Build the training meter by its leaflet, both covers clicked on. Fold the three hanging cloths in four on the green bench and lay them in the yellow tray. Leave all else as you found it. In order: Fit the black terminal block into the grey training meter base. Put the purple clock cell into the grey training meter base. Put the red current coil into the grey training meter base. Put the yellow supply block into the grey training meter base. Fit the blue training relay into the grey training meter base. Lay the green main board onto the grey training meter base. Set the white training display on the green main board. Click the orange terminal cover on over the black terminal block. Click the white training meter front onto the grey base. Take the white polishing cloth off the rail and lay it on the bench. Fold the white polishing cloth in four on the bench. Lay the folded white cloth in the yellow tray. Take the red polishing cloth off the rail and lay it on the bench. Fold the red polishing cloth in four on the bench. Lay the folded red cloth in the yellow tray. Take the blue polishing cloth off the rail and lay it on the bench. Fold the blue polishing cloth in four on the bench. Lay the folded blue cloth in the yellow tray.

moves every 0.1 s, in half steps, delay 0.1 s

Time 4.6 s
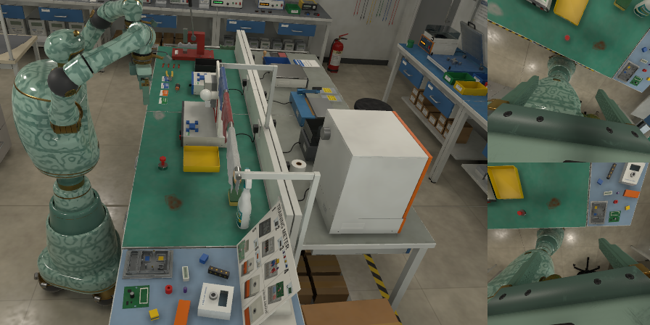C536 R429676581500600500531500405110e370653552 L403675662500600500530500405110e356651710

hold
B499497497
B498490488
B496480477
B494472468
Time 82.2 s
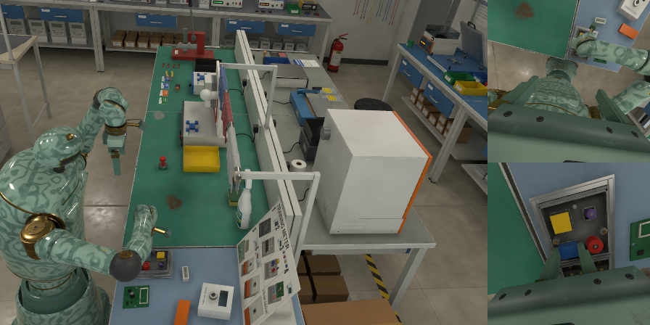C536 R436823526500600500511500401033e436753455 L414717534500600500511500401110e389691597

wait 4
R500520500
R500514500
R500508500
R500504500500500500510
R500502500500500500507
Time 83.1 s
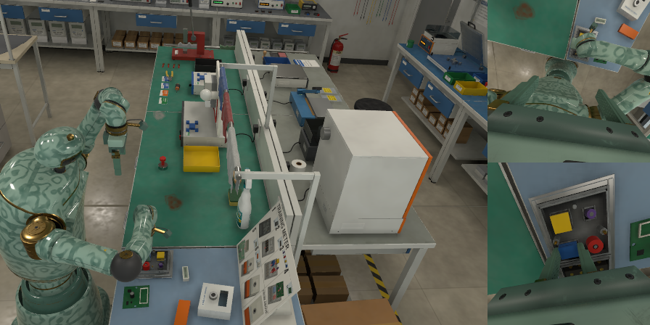C536 R436823526500600500511500401034e436753455 L414718535500600500511500401110e389691597

hold
R499500498
hold
hold
hold
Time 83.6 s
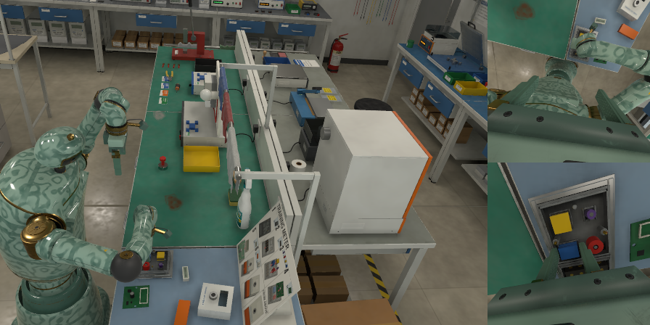C536 R436824525500600500511500401040e436753454 L414718535500600500511500401110e389691597

R500490500
R498480501498500501470
R496480501
R494486502499500498500
R496492501
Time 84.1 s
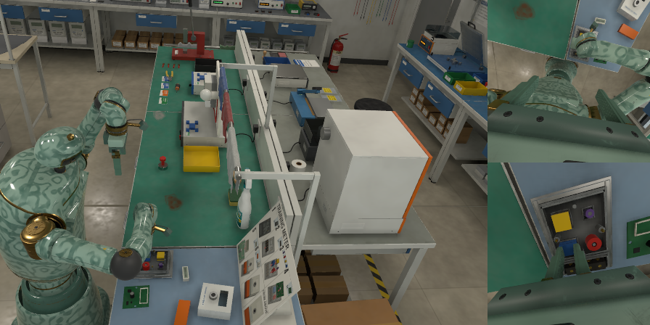C536 R435821525500600500511500401010e436751455 L414718535500600500511500401110e389691597

hold
hold
hold
hold
R497504500
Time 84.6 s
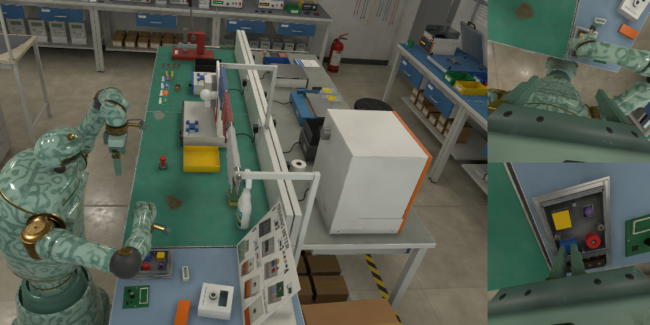C536 R435820526500600499511499401010e436750455 L414718535500600500511500401110e389691597

R499510498
R500512500
R500514500
R498514501
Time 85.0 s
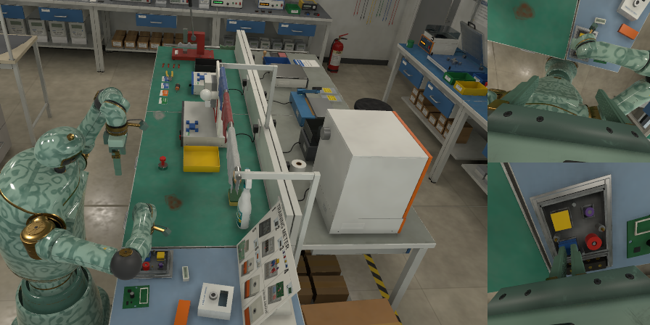C536 R435821525500600499511499401010e436751455 L415718535500600500511500401110e389691597

R498518501
R498522501
R500524500
hold
R500526500
hold
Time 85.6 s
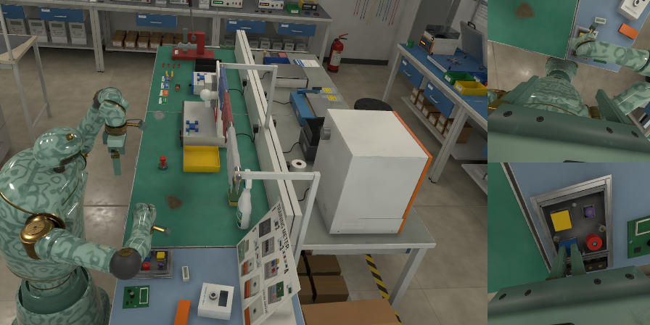C536 R435822525501600499511499401010e436751455 L414718534500600500511500401110e389691597

hold
hold
hold
R500524500
hold
hold
R498526501
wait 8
R497504500
R498484497501500502504
R495462476501498502500
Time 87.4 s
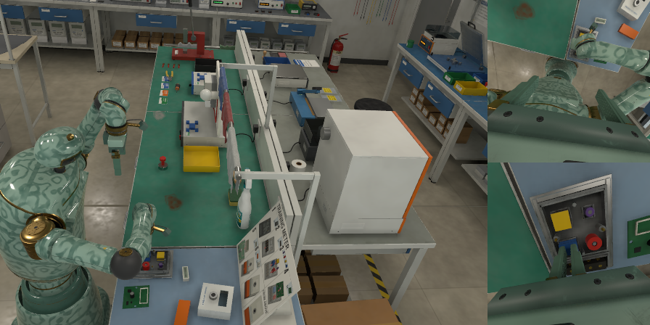C536 R435821525500600499511499401010e436751455 L415718535500600500511500401110e389691597

R491450450500498500505
R490468426500498500500
R490490414500496500505
R490500409
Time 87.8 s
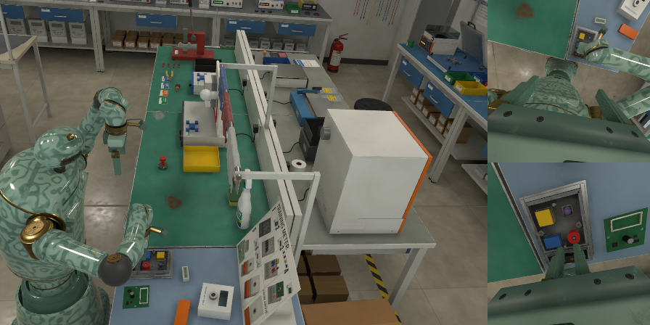C536 R434814514500600500512500401024e431746445 L414717535500600500511500401110e389691597

R488500408500498500505
R488500408498496501500
R488502408498496501505
R488506410
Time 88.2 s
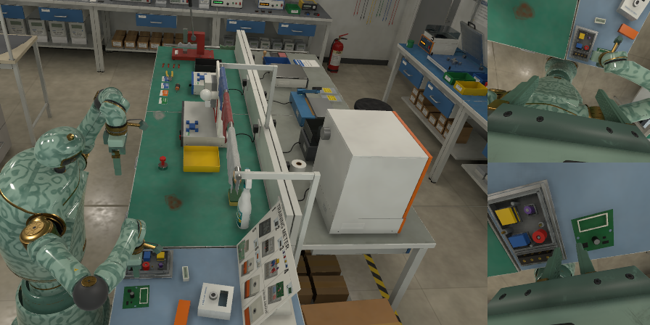C536 R431814492500600500515501401034e414750422 L414718535500600500511500401110e389691597

R491514418499498498500
R493526449
R498534480
R500524497
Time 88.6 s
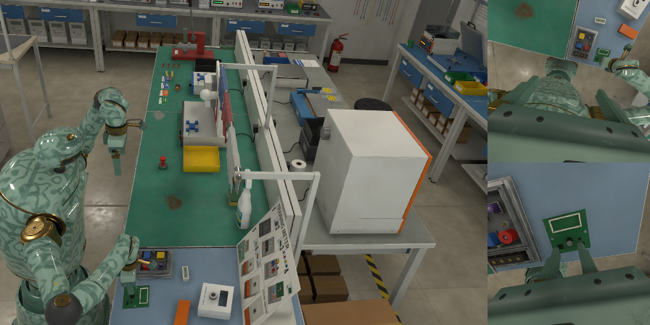C536 R430818481500600500516500401034e404753414 L414717534500600500511500401110e389691597

hold
hold
hold
hold
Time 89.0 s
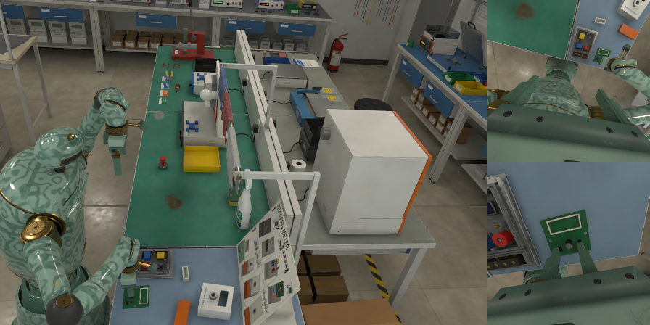C536 R430820481500600500516500401034e404754414 L414718535500600500511500401110e389691597

hold
R500508500500500500497
R500518500500500500494
R500526500
R500530500
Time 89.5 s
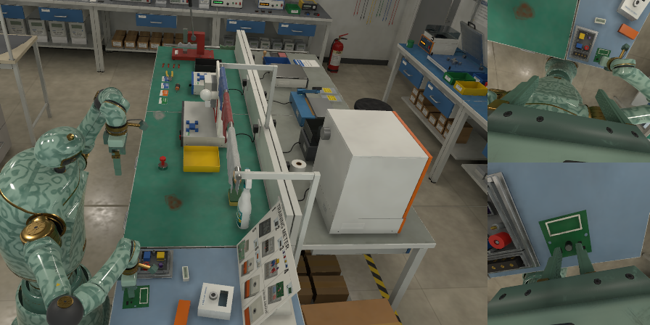C536 R430823481500600500516500401028e404756414 L414718535500600500511500401110e389691597

R498528501
R497520500
hold
R500502500
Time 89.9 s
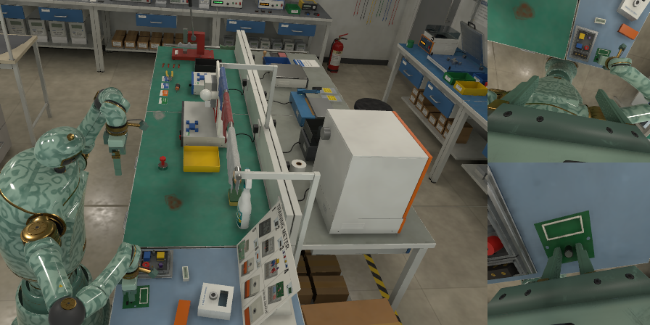C536 R430828481500600500516500401028e405758414 L415718535500600500511500401110e389691597

hold
hold
R498500501500500500492
hold
R500498500500500500492
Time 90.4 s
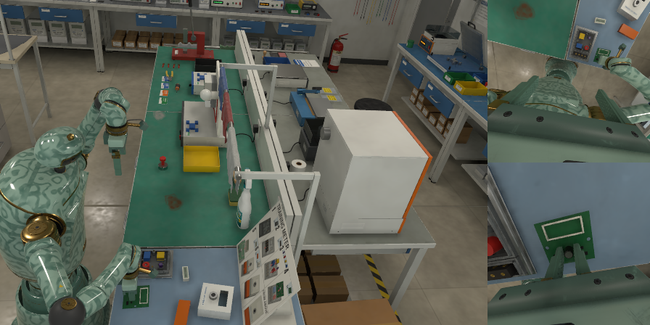C536 R430828481500600500516500401020e405758415 L414718535500600500511500401110e389691597

R500498500
R500498500500500500494
hold
R499500498500500500494
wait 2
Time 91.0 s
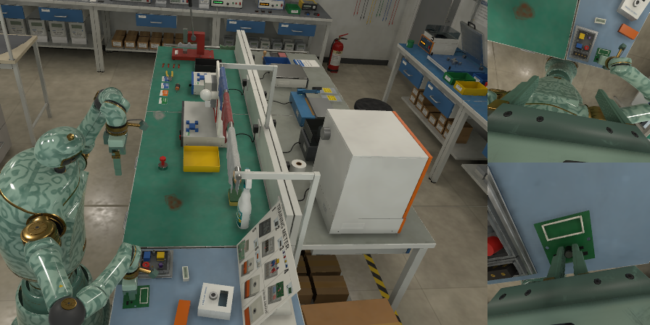C536 R430828481500600500516500401015e405758414 L415718535500600500511500401110e389691597

R498498501
hold
R498494501
R500476500
R500454503
R503436518
